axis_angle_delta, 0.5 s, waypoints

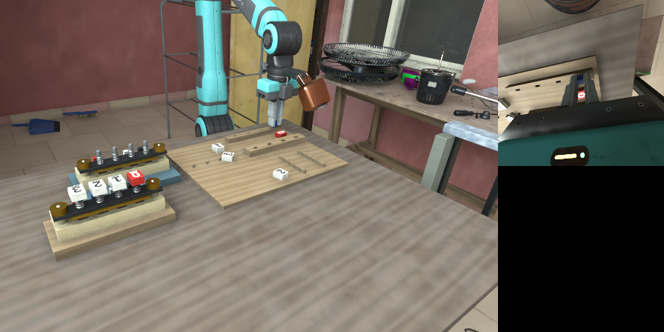R 469 -172 40, 0 0 -100, 25 97 0, 12. Camera 1017 -971 402, -55 69 -47, 77 64 5

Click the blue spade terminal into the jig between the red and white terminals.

position: -1.1 -5.7 7.2; rotation: 0.41 -0.91 0.01 0.1; gripper: 0.0
